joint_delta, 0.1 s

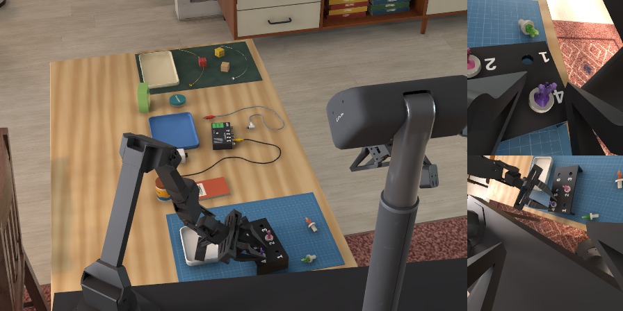R joints 56 -14 113 20 40 -167, 253 -98 1071, 18 67 -72, 59 -66 -47, 66. L joints 35 32 126 97 49 27, 289 119 789, -17 -80 -57, -98 21 -1, 32. Camera -881 284 2050, 78 -7 -63, -10 -100 -1

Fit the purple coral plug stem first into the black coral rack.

L499483505488500518512
